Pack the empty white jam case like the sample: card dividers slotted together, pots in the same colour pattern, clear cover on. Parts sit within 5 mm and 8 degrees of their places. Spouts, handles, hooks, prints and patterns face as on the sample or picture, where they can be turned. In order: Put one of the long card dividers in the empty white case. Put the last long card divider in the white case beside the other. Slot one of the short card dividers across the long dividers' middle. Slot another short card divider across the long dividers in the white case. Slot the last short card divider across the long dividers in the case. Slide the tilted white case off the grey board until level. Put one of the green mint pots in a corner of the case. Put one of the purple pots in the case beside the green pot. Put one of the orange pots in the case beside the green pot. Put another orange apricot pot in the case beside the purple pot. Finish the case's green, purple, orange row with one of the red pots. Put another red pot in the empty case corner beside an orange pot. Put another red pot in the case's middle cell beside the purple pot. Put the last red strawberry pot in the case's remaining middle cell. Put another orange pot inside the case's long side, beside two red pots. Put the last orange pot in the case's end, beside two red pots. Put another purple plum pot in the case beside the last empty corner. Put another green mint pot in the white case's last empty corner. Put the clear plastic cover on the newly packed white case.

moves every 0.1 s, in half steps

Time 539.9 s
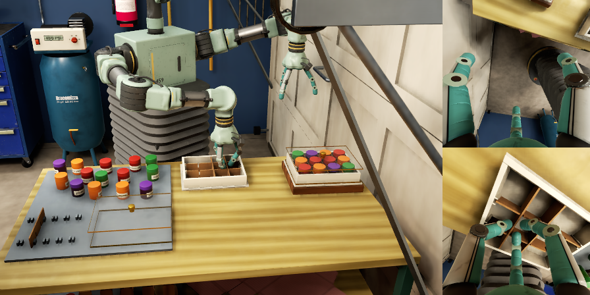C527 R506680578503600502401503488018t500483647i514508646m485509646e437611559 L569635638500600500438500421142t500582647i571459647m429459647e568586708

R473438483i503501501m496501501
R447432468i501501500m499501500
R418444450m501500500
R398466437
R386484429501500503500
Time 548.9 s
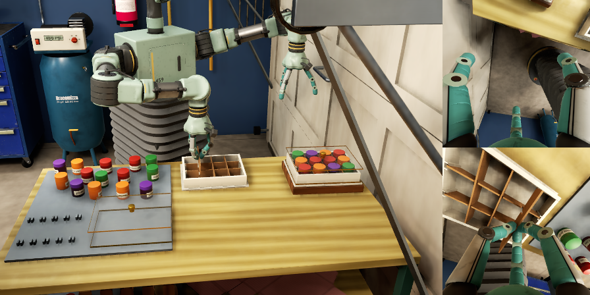C527 R483672576499600500401499488000t500492647i506506646m494506646e417605552 L569635638500600500438500421142t500582647i571459647m429459647e568585708

hold
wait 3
R496500499
R494500498
Ri486489490m515489489
hold
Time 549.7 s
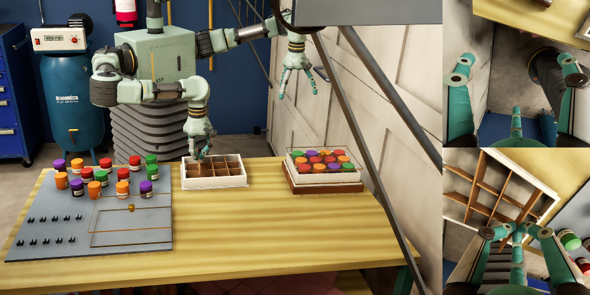C527 R482673575500600500401500488000t500492647i506506646m494506646e417605552 L569635638500600500438500421142t500582647i571459647m429459647e568585708

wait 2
R497500501499500497500
R498502499
R497506501501500496500
R497506501501500496500
R497508501
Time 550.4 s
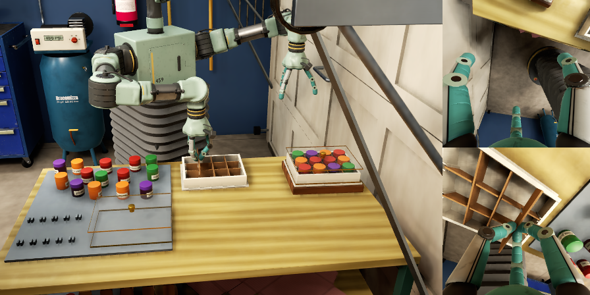C527 R482674575501600500401501488000t500492647i506506646m494506646e415607552 L569635638500600500438500421142t500582647i571459647m429459647e568585708

R499510502
R499510502
R499510502
R497510501
R497512501
